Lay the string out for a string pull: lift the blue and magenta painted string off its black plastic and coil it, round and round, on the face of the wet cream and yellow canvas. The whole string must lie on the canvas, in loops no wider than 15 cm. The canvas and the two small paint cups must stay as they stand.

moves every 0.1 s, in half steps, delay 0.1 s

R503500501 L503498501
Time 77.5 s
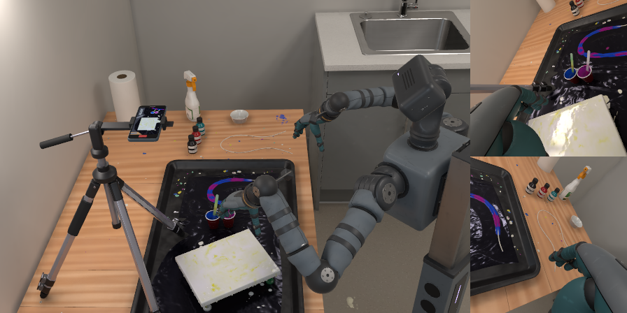C537 R558774639500600500432500573096t515488623i521606624m504606625r487607622l472604602e634739651 L501768535500600500568500427096t515512623i521394624m504394625r487393622l472396602e549759475

Lm500502500
Li498500500m500519499r500511501l500502501
Li496500500m500544485r500542494l502524507
R503498498 Li495500500m502556462r502564467l506554496
Li496500500m502543456r503553448l507562468
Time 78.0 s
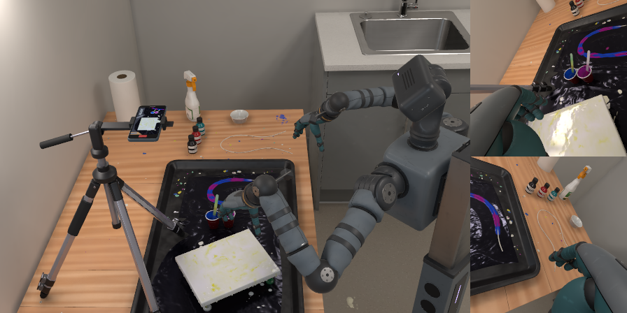C537 R558774639500600500432500573096t515488623i521606624m504606625r487607622l472604602e634739651 L501768535500600500568499427087t515512623i518395624m504426618r487420621l473409608e549759475

Lm502519467r502525453l504540454
Lm501505486r501504475l502513464
Lm500501493
Li500503501m500500495r500500497l501499494
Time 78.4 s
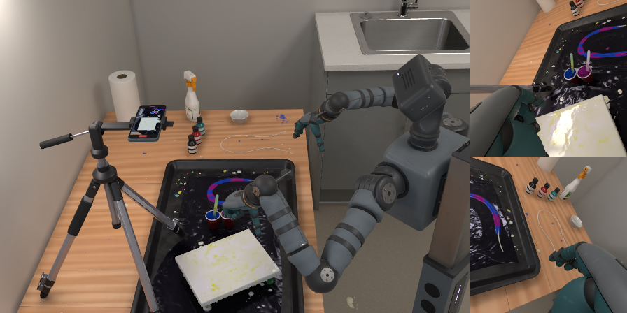C537 R558774639500600500432500573096t515488623i521606624m504606625r487607622l472604602e634739651 L501768535500600500568500427072t515512623i515395624m506456578r490460569l478461564e549759475

R510500501 L506500506501502502500t500494501i500511501
R521500504 L509502515505504504500t500489502i500516500l500500497
R537500508 L513504529510506508500t500488501i500514496
R553500510 L517506544512508512500t500489499i500512488
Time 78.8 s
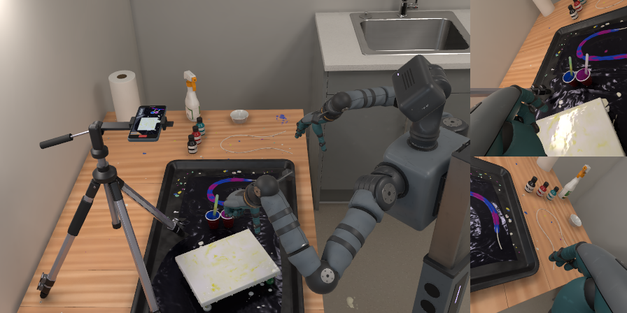C537 R560774640500600500432500573096t515488623i521606624m504606625r487607622l472604602e636739651 L502769537498600502566503425057t515505625i515409625m506456574r490460566l479461560e549760475

R569498514 L522510559515512514500t500490494i501512484
R586498518 L526512578521514515500t500489487i501511487
R593500519 L528514588524516516500t501488484i501510494
R596500519 L527516596524518516500t501490487i501510498
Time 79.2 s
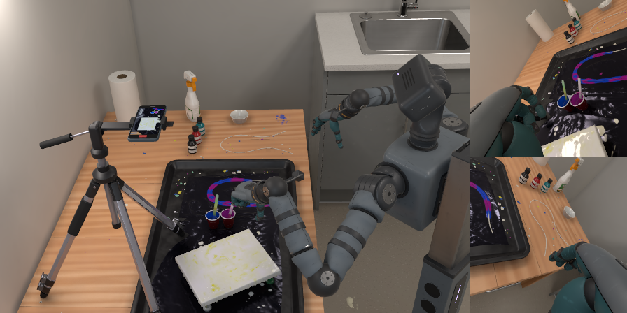C537 R577774644500600500432500573096t515488623i521606624m504606625r487607622l472604602e651739654 L505771553488598516558520421035t516490616i516424608m506456574r490460566l478461560e550763476

R586500518 L525518599522520513500t501488493i501511500
R571500513 L521518601518520510500t501490498i501511500
R550500510 L516518588514516508500t501489499i501505500e455450515
R529500506 L511514565508512505500t501492500i501504500e455436515
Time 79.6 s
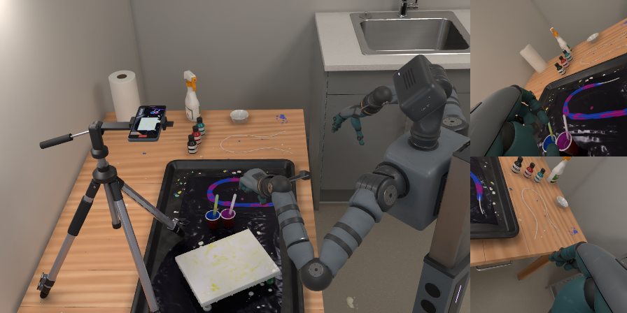C537 R594774647500600500432500573096t515488623i521606624m504606625r487607622l472604602e672739653 L510775576483594531543535417015t517477607i518436608m506456574r490460566l478461560e546762479

R514500501 L509510550504510502500t500494500e461450521
R512498500 L506510545504508500500t500499500i500502499e469482530
R510498501 L505512546502508499500t500497497i501509496m500500499r500500498l501500498e476528545
R507500500 L507514554497510499500t500500499i499500500m500500501r500500499l501500500e481568565
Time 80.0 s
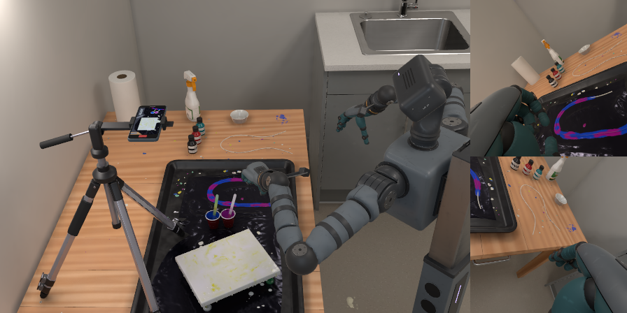C537 R597774648500600500432500573096t515488623i521606624m504606625r487607622l472604602e677739652 L512778588485593535537538415007t517470607i518439608m506456574r490460566l478461560e537752483

L509516562496512500500t500497499i500503499m500500501e483572580
L509518569495514499500t500498501i499496502r500500501l500500501e482558590
L508526584486518497500
L510532594480520494500t500500501
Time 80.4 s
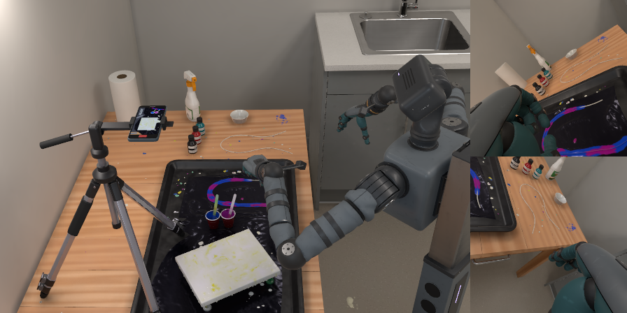C537 R598774648500600500432500573096t515488623i521606624m504606625r487607622l472604602e678739651 L513783603490594532528533410003t517467606i518441607m506456574r490460566l479461560e533766500

L512534593475520494500
L509538585472520496500
L508540575470520497500
L507544566473518498500
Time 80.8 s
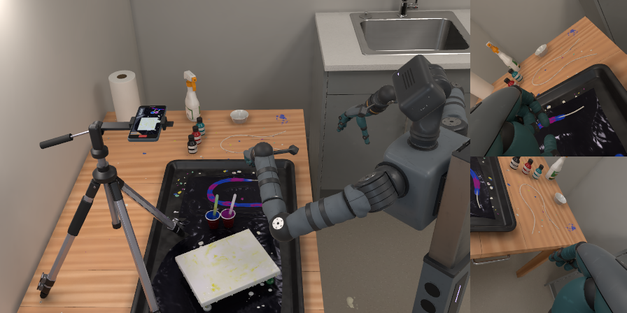C537 R597774648500600500432500573096t515488623i521606624m504606625r487607622l472604602e678739651 L515791623498599512514512402004t517467607i518439608m506456575r490460566l479461560e530769528

L506556560481514500500
L504564554491510501500
L503562540
L501554525503500501500
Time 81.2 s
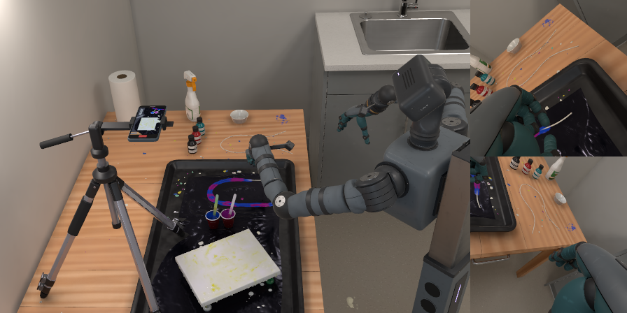C537 R598774648500600500432500573096t515488623i521606624m504606625r487607622l472604602e678739651 L517804636500600499503499400004t517467607i518439608m506456575r490460566l479461560e533766548

R501498497 L500544512
L501528506
L500512500
hold
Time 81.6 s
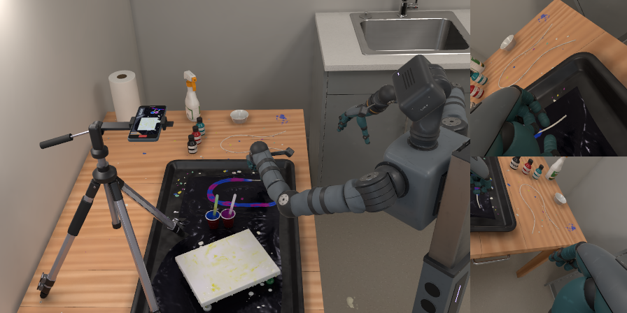C537 R598774648500600500432500573096t515488623i521606624m504606625r487607622l472604602e678739651 L517812639500600500503500400004t517467607i518439608m506456575r490460566l479461560e536769552

hold
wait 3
L502498496
hold
hold
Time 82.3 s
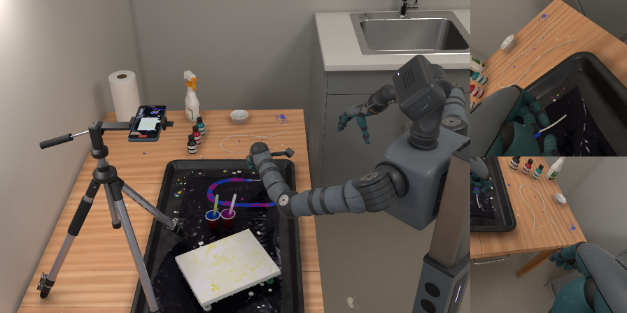C537 R598774648500600500432500573096t515488623i521606624m504606625r487607622l472604602e678739651 L517812639500600500503500400004t517467607i518439608m506456575r490460566l479461560e536769552

hold
L499500498
L498502501
L498504504
L498506504
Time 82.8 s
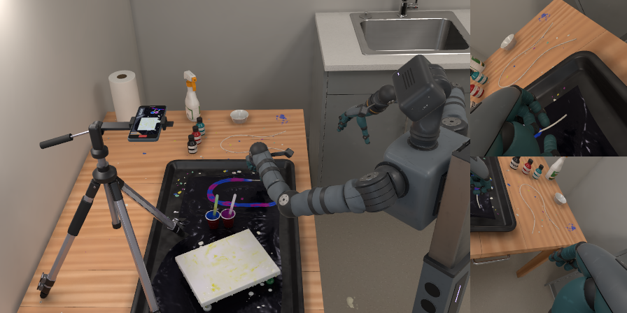C537 R598774648500600500432500573096t515488623i521606624m504606625r487607622l472604602e678739651 L517813639500600500503500400004t517467607i518439608m506456575r490460566l479461560e537769552

L497504502
L498504504500500500500
L498504504
L499504503
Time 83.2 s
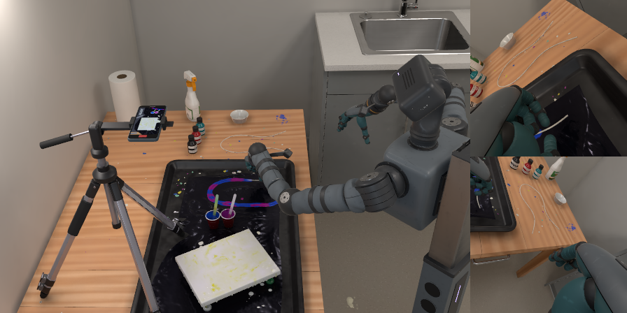C537 R598774648500600500432500573096t515488623i521606624m504606625r487607622l472604602e678739651 L516814641500600500503500400004t517467607i518439608m506456575r490460566l479461560e537768554

L498504501
L497506502
L499506503
L501506502
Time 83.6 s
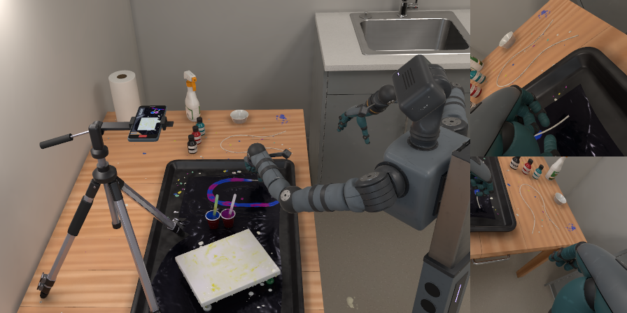C537 R598774648500600500432500573096t515488623i521606624m504606625r487607622l472604602e678739651 L515816642500600500503500400004t517467607i518439608m506456575r490460566l479461560e538768556

L501506502
L501506502
L501506502
L501506502
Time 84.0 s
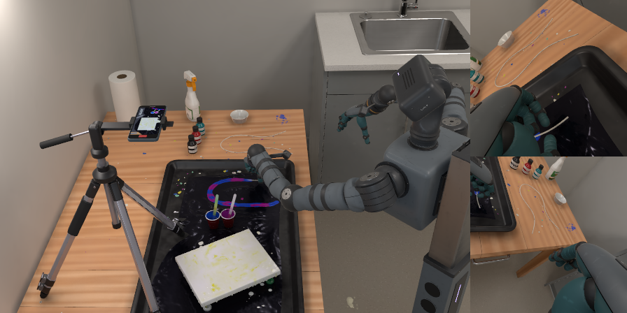C537 R598774648500600500432500573096t515488623i521606624m504606625r487607622l472604602e678739651 L515817643500600500503500400004t517467607i518439608m506456575r490460566l479461560e539768557

L501506502
L501506502
L500508500
L502506499
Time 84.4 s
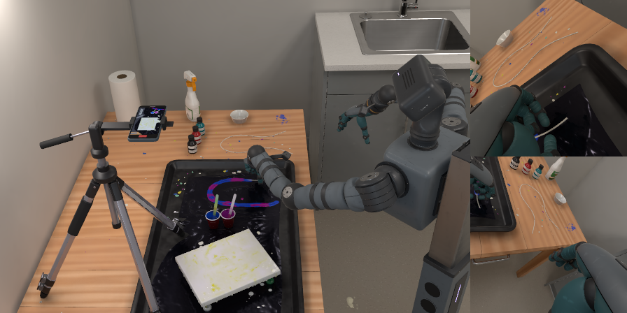C537 R598774648500600500432500573096t515488623i521606624m504606625r487607622l472604602e678739651 L515819644500600500503500400004t517467607i518439608m506456575r490460566l479461560e540768559

R500498496 L503506501
L503506501
L501506502
L500506500
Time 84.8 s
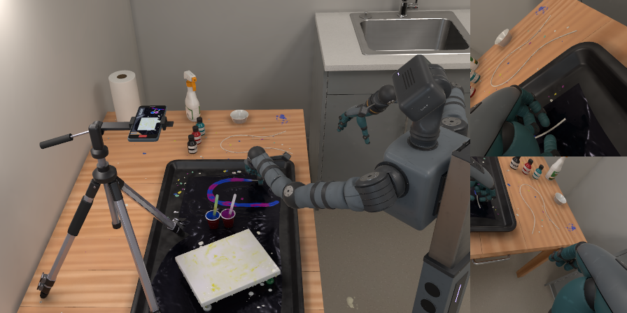C537 R598774648500600500432500573096t515488623i521606624m504606625r487607622l472604602e678739651 L515821645500600500503500400004t517467607i518439608m506456575r490460566l479461560e541767560

L500506500
L501506502
L503506501
L503506501
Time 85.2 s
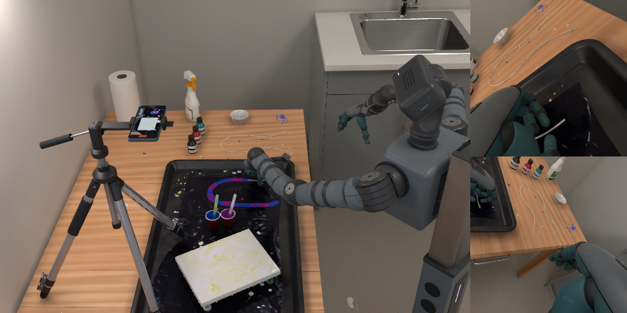C537 R598774648500600500432500573096t515488623i521606624m504606625r487607622l472604602e678739651 L515823646500600500503500400004t517467607i518439608m506456575r490460566l479461560e542767562

L502508499i500499500
L502512499
L501498495
L502498492i499498502
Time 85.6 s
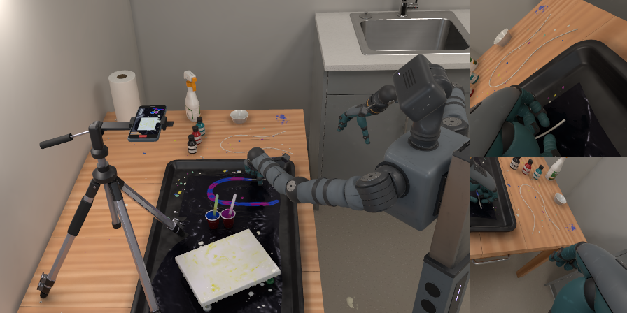C537 R598774648500600500432500573096t515488623i521606624m504606625r487607622l472604602e677739651 L515823647500600501503501400003t517467606i518440606m506456575r490460566l479461560e543766564

hold
L503500493
hold
hold
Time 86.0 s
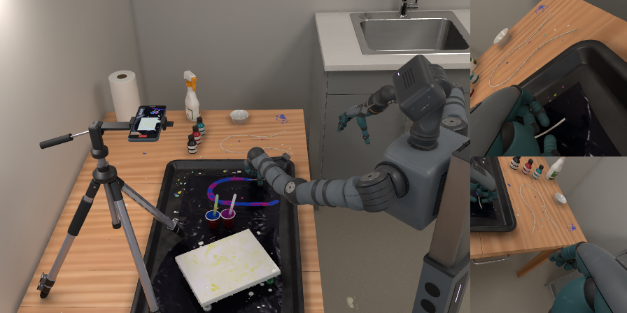C537 R598774648500600500432500573096t515488623i521606624m504606625r487607622l472604602e677739651 L515823646500600500503500400005t517467606i518439608m506456575r490460566l479461560e543766563

L503506493
L503508493
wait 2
Lt500495500i500504501
hold
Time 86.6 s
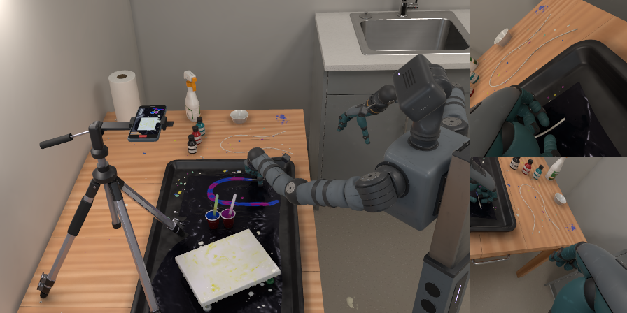C537 R598774648500600500432500573096t515488623i521606624m504606625r487607622l472604602e677739651 L515823646500600501503501400005t517467606i518439607m506456575r490460566l479461560e543767563

Li500504501
Li500504501
Li500504501
Lt500499500i500504501
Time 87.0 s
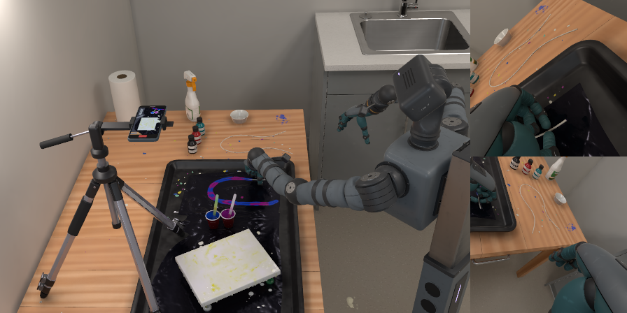C537 R598774648500600500432500573096t515488623i521606624m504606625r487607622l472604602e677739651 L515823646500600501503501400000t517463606i519444607m506456574r490460566l479461560e543767563

Lt500498500i500504500
Lt500496500i500504500
hold
Lt500499500i500499501
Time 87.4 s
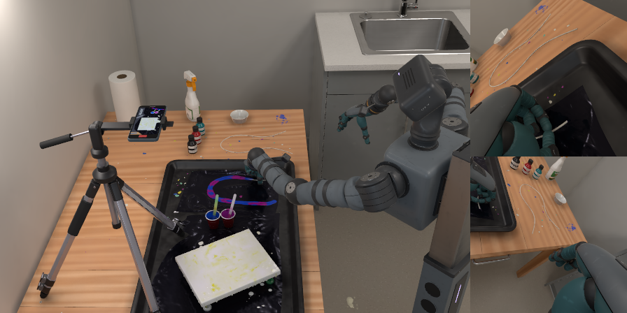C537 R598774648500600500432500573096t515488623i521606624m504606625r487607622l472604602e677739651 L515823646500600500503500400000t517461606i519449607m506456574r490460566l479461560e543767563

Lt500498498i500502499m500500499r500500499l500500499
L500508493t501494496i501505497m500500497r500500497l500500497
Lt501492496i501507497l501500497
Li501507497m500500497r500500497l501499497
Lm500500497r500500497l501499497
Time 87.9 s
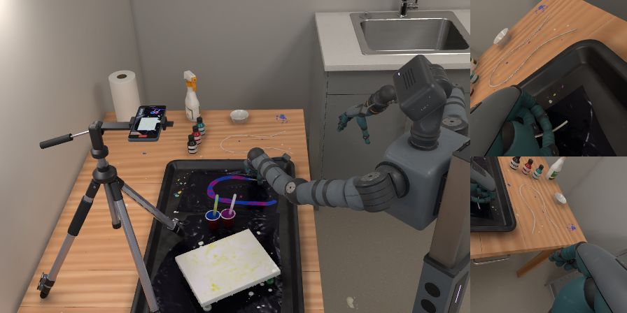C537 R598774648500600500432500573096t515488623i521606624m504606625r487607622l472604602e677739651 L515823646500600500503500400000t518461606i519449607m506456572r490460563l479461557e543766563

Lm500500497
Lm500500497r500500497l500500498
Lm500500497r500499497l500500498
Lm500500497l500500498
Lm500500497r500499497l500499498
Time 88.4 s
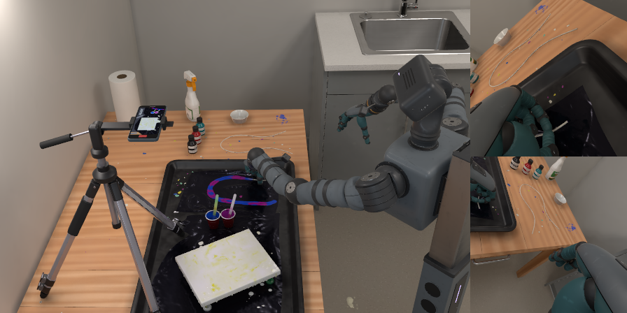C537 R598774648500600500432500573096t515488623i521606624m504606625r487607622l472604602e677739651 L515823646500600500503500400000t518461606i519449607m506456568r490460560l479460554e543766563

Lm500500497l500499498
Lr500499498
L503504493m500499498l500499499
L503500493r500498499
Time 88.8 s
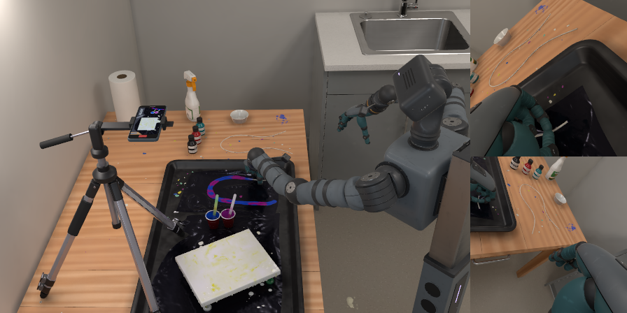C537 R598774648500600500432500573096t515488623i521606624m504606625r487607622l472604602e677739651 L515823646500600500503500400000t518461606i519449607m506456564r490459557l478459552e543766563

L501492495
L501480495
L502468496i501507496r499499500
L501466495t501491495
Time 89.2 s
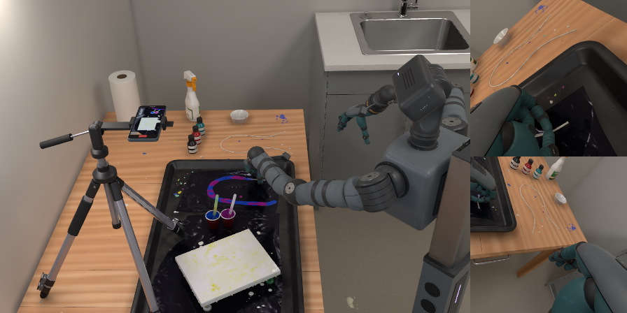C537 R597774648500600500432500573096t515488623i521606624m504606625r487607622l472604602e677739651 L515821646500600500503500400000t518461607i519449607m506455563r490457556l478458551e542767562

L501466497
L501466497
L501474497
Lt500491495
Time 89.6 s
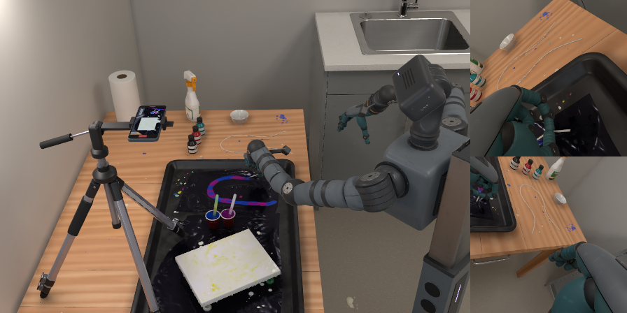C537 R598774648500600500432500573096t515488623i521606624m504606625r487607622l472604602e678739651 L515814646500600500503500400000t518460607i523451607m506455563r490457556l478458551e540765561

hold
hold
hold
L501490495t500492495
L504478491502500499500t500492496i498505497
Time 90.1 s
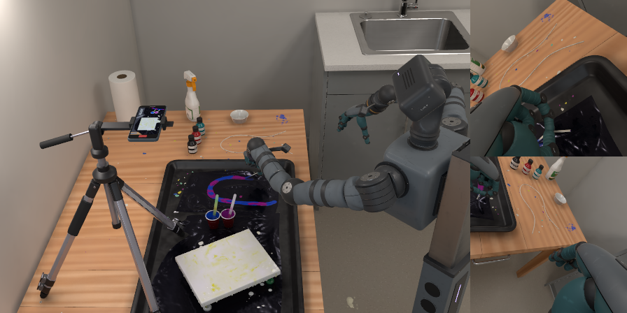C537 R598774648500600500432500573096t515488623i521606624m504606625r487607622l472604602e678739651 L515813646500600500503500400000t518460607i523451607m506455563r490457556l478458551e540765561

L504460488503500498500t500493496
L506442482506500499500
L506420480512500500500i499505497
L509408476514498501500t501494496
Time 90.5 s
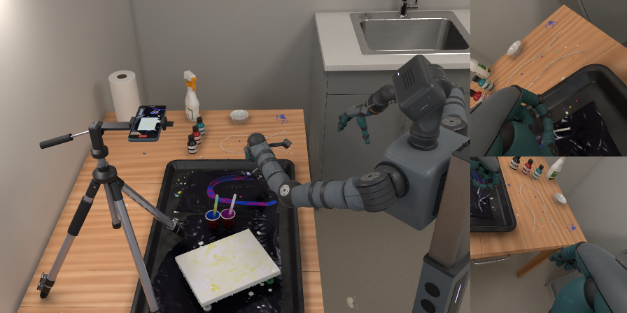C537 R598774648500600500432500573096t515488623i521606624m504606625r487607622l472604602e678739651 L516804644500600503503503400000t517460607i521451607m506455563r490457556l478458551e537764557

L510400473519496500500
L510398470521494499500t501494497
L511396468521492499500
L511396468522492501500i499504498e479484466
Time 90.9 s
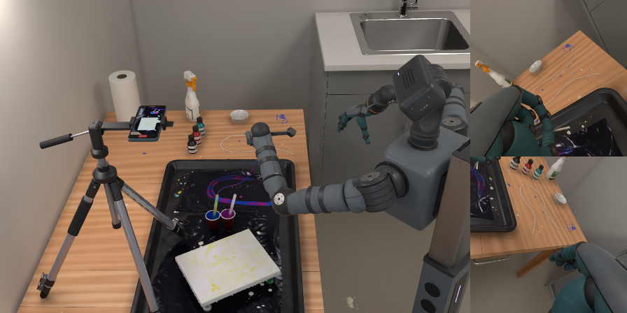C537 R598774648500600500432500573096t515488623i521606624m504606625r487607622l472604602e678739651 L517785640499599515506515401000t517460607i521450607m506455563r490457556l478458551e532764548

L513398467523490503500
L513398467523488503500
L513398467523486503500i501505497
L513398467523484503500
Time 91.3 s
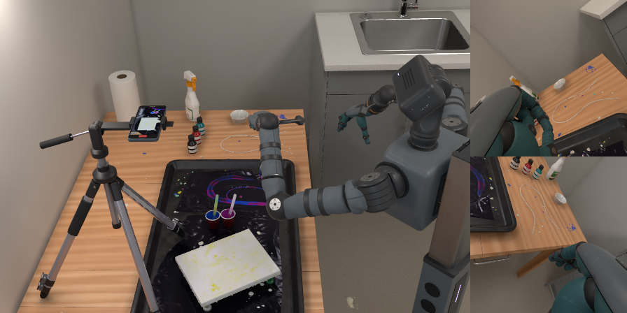C537 R598774648500600500432500573096t515488623i521606624m504606625r487607622l472604602e677739651 L520759633495594533514534407000t517460607i519450608m506455563r490457556l478458551e528760541

L514398466523486503500
L513396467521486504500t502495497i501503497m500500501
L512398469522484505500r500501501l501500501
L513398471523484507500t501497498i500502498
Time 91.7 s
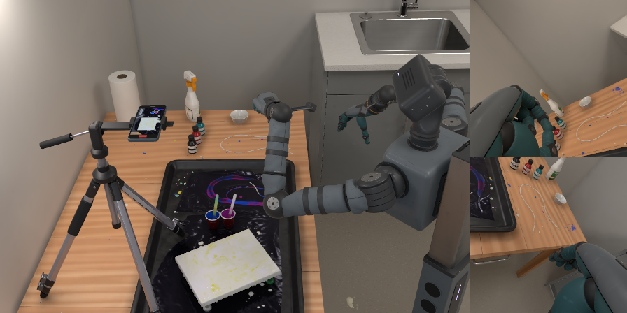C537 R598774648500600500432500573096t515488623i521606624m504606625r487607622l472604602e677739651 L522736627488587548523550416000t517460607i519450608m506455563r490457556l478458551e525755538

L511398472521486508500i500502499m500501502r500501502l501501502
L511398475520486506500t501498498i500501499m500501503r500501502l500501502
L510398478521484508500r500501502l500501502
L510400478520484509500t501498499m500500502r500500502
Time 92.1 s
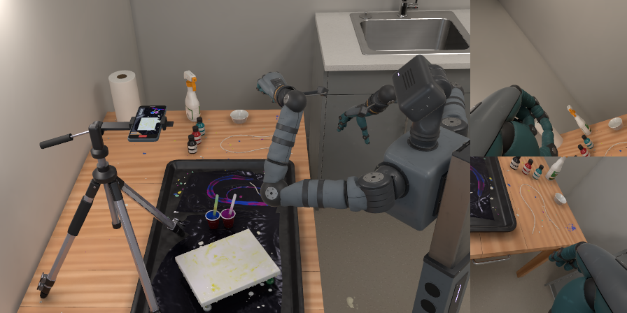C537 R598774648500600500432500573096t515488623i521606624m504606625r487607622l472604602e677739651 L524713621476577560529564429000t517460606i519449607m506456565r490458558l479459553e524746541

L509400476520484509500l501500501
L506402475521484511500m500500501r500500501
L506414471518484510500t501498499m500500501
L503428466515484510500
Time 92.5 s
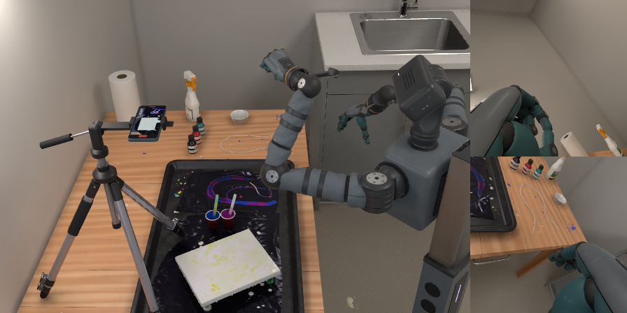C537 R598774648500600500432500573096t515488623i521606624m504606625r487607622l472604602e677739651 L525690617463564567532577444000t517460606i519448607m507456567r490458560l479460554e524733545

L503448458512486509500
L501468451509486507500
L499484440507484503500
L498494431503484501500
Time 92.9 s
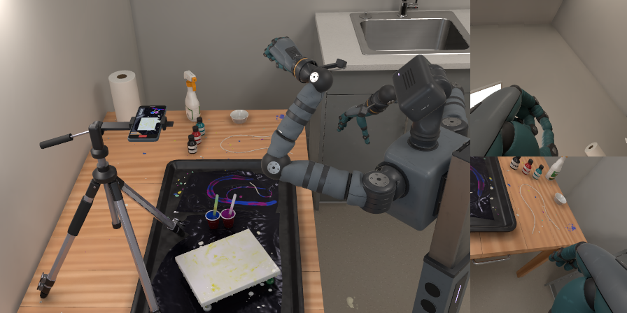C537 R598774648500600500432500573096t515488623i521606624m504606625r487607622l472604602e677739651 L525677608452556568532583455000t517460606i519448607m507456568r490459560l479459554e525726544

L497498425500484500500t501499499
L495500419500484500500i501501500e491490454
L493500411500484500500e491486426
L490500406498484501500e494484401
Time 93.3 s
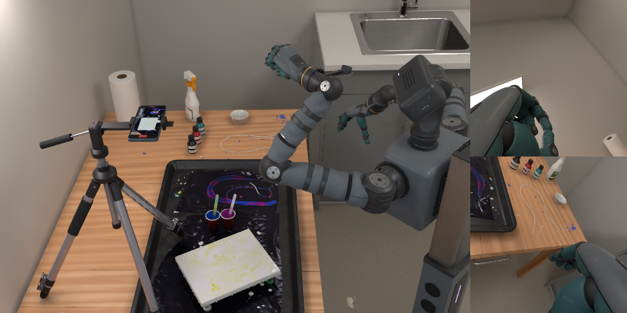C537 R598774648500600500432500573096t515488623i521606624m504606625r487607622l472604602e677739651 L524677594444554563537584460000t517460606i519449607m507456568r490459560l479459554e523723536

L485500402498486501500i500501499e503488389
L482500401499486498500e511496386
L478500401499484498500e515506405
L477500404500484500500
